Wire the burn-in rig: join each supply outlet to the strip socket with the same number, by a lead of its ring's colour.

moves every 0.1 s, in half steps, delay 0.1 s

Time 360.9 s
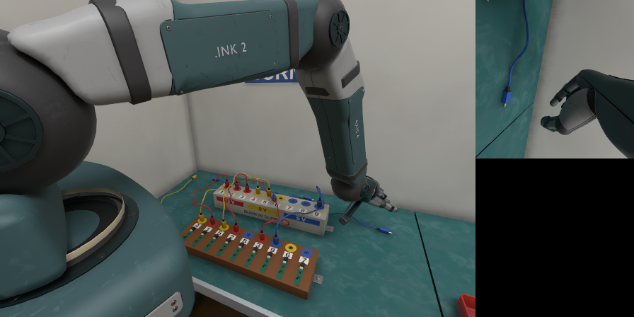C523 R604604394583556492510500600013t515527624i516566625m506544574e526495343

R494560495
R494564495
R494562495
R495554496
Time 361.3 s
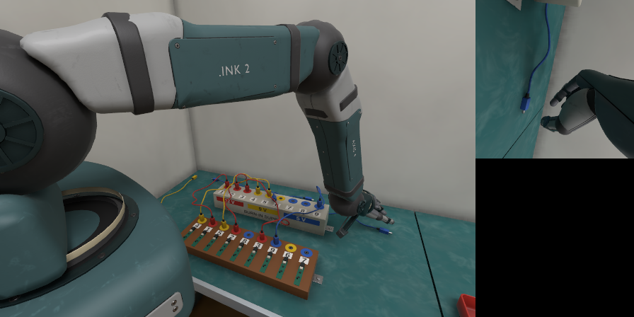C523 R603616393582556492510500600013t515527624i516566625m506544574e527507344

R496542498
R497532500
R500518500
R500506500
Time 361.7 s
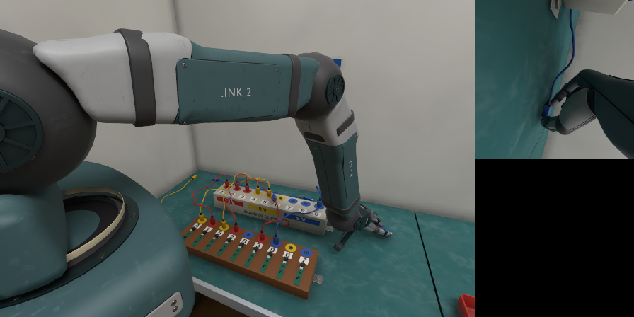C523 R603625392583556492510500600013t515527624i515566625m506544574e527514343

Ri500501500
Rt501506500i500496500
hold
hold
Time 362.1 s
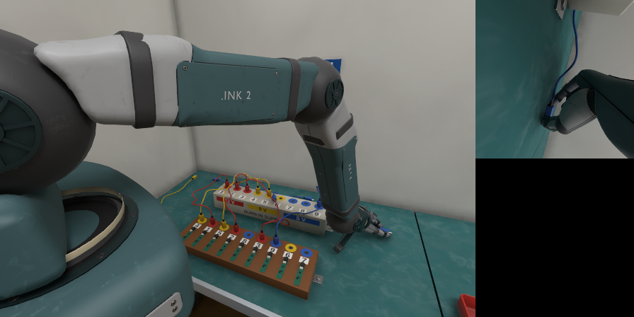C523 R603625392583556492510500600009t515530625i515565626m506543574e527514343

Rt500505500i500495500
Rt501505500i501495500
Rt501505500i501494500
Rt500505500i501493500
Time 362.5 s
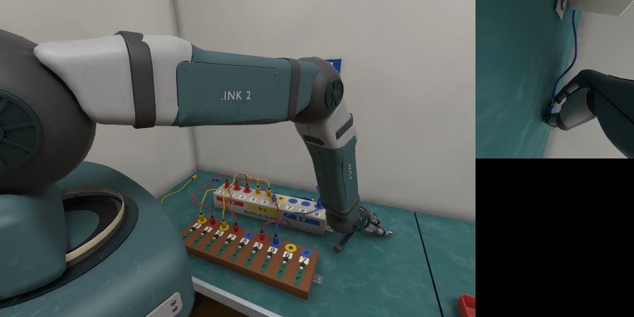C523 R603625392583556492510500600004t515534625i515563626m506543574e527514344

Rt500506499i501492499
Rt501505498i501493497
Rt501509497i502488496m500500497
Rt502513495i503485494
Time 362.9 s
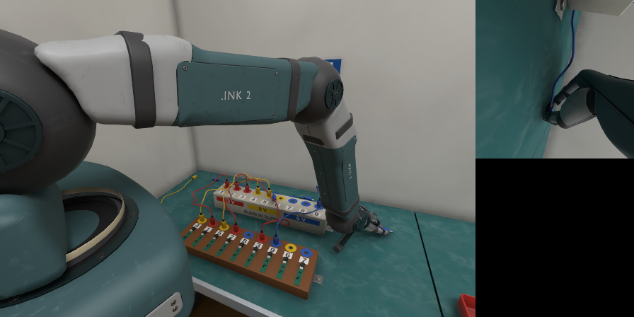C523 R603625392583556492510500600000t515536624i515560626m506544574e527514344

R500496497501504507500m500500497
R502490499504506515500m500500497
R503482500504510522500t501511496i501488496m500500497
R504476502505514526500t501508498i500493498m500500497
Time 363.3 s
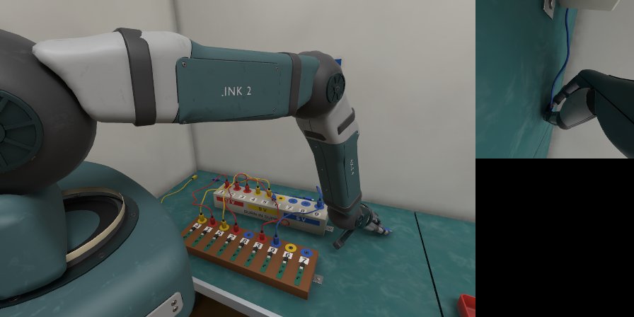C523 R603623392577563490514499599000t515536624i516558625m506544569e527510343

R506474501508516529500t502507498i501494499m500500497
R506474501508516529500m500500497
R504474502505516529500i501494498m500500497
R504478502504516528500
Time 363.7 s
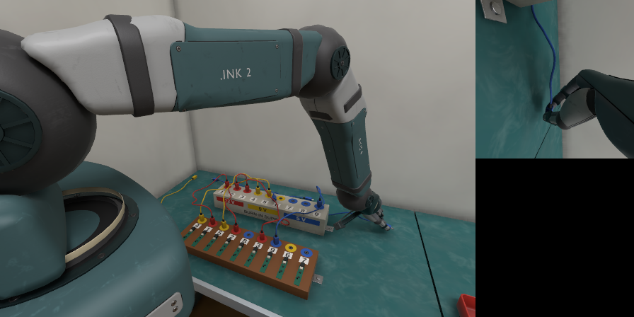C523 R603619392560578485526499597001t515536624i516559626m506544566e527502343

R503482500503514520500
R503488500503510513500
R503494500
hold
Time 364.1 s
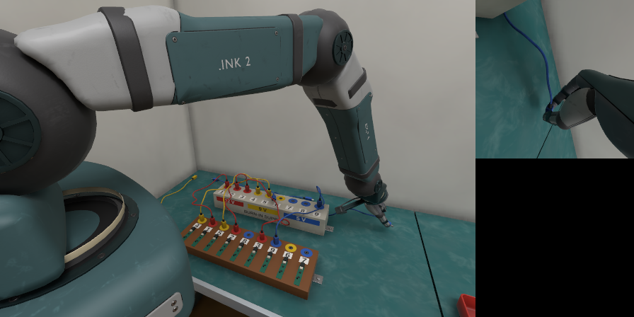C523 R603616392550585483533500594001t515536624i516559626m506544565e527499342

R500500500
hold
R500496500t502509498i501493498
R509482505502504503500t502511497i501490497m500501499
R520462512505506504500
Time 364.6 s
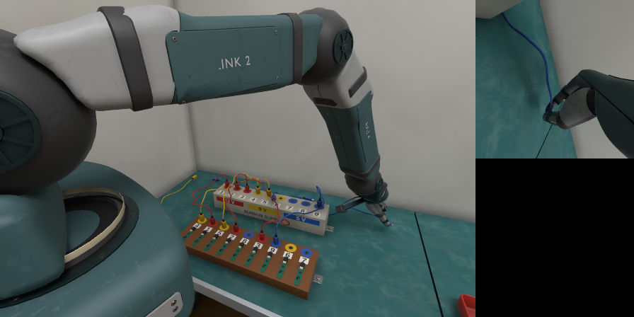C523 R604615393549585483534500594000t515536624i516559626m506544565e527498342

R533436523511510504500m500501498
R542416528512514506500
R546404530513516507500
R545400528516516508500
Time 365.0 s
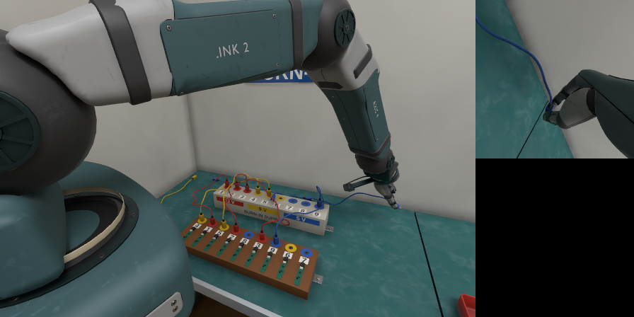C523 R612599398544589486542494590001t515536624i516559626m506545563e527492341

R537396525516516508500
R529394518515516506500
R521392511515516506500
R516390505515516509500
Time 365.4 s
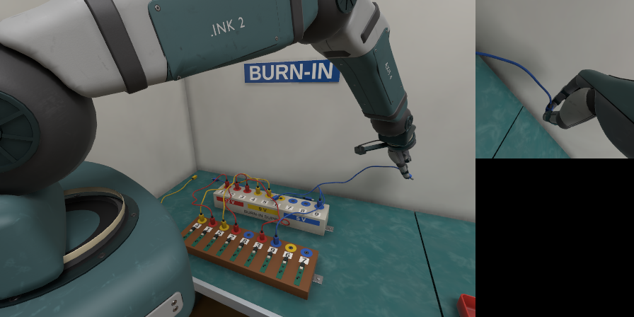C523 R618577403538592491553486584001t515536625i516559626m506545563e525482339

R508388501515516509500
R503388498515516506500
R501388494515516506500
R502390493515516509500
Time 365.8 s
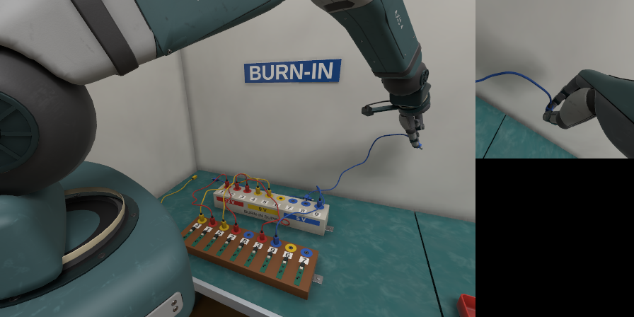C523 R619553402532595498563480575001t515536625i516559626m506545563e521469335

R504388495515516509500
R504388495515514506500
R501388494515514506500
R502392493516516508500
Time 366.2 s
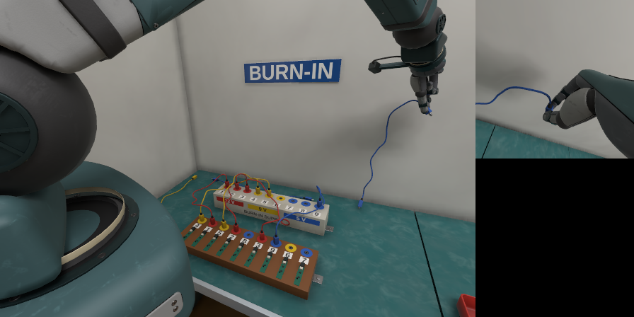C523 R619529402527596505572476565001t515536625i516559626m506545563e516458331

R507412487517518509500
R513444477519522511500
R521504466520524510500
R525560460519522508500
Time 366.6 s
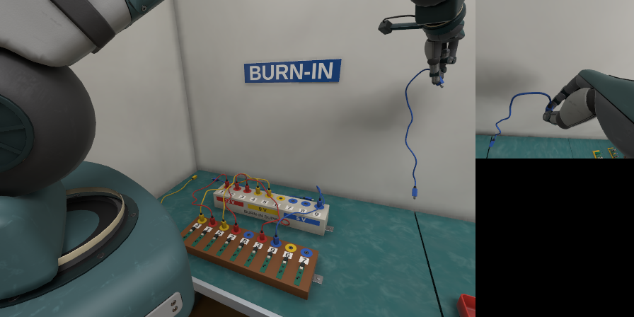C523 R621518398522596514583474550001t515536625i516559626m506545563e515454328

R510594464518520507500t502512496i502489497
R483598475519518508500t502511496i502490497
R447580490519514508500
R418560508518508507500
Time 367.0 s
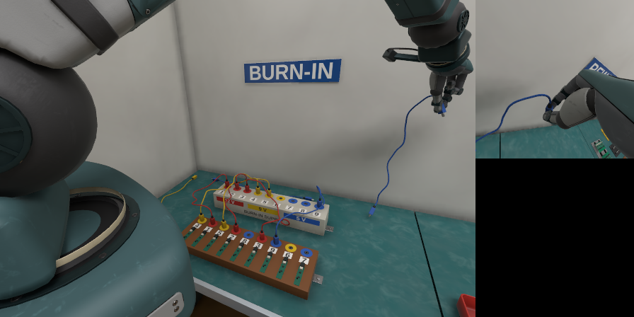C523 R618537393519595525590473535001t515536624i516559626m506545563e516455327

R403548519516504508500
R402544523516502508500
R403544525515500509500
R401544526515500509500
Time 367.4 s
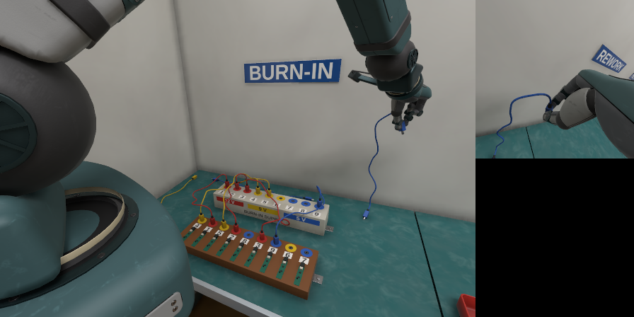C523 R598547397515592536592474530001t515536624i516559626m506545563e510450328

R400544527516500511500
R401544526516500511500
R401544526515498509500
R401544526515498509500
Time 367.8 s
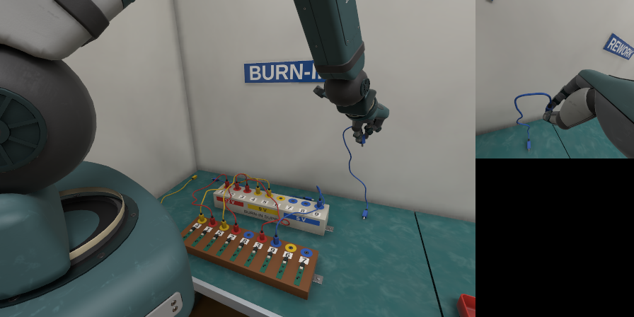C523 R577556403509588546593477527001t515536624i516559626m506545563e505448332

R400546527514498512500
R401548526514496512500
R412562523513496510500
R428576521510496510500
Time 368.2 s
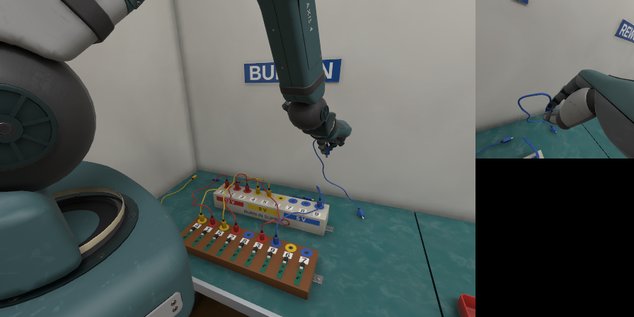C523 R557566408501583555594481527001t515536624i516559626m506545563e503451339

R453592514
R476602508502498503500
R492604503
R498596501
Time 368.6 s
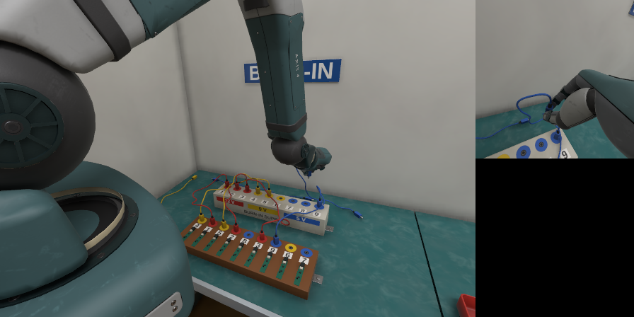C523 R550587410498582557595483528001t515536624i516559626m506545563e508467349

R499576498
R499554498
R499528498
R502510499
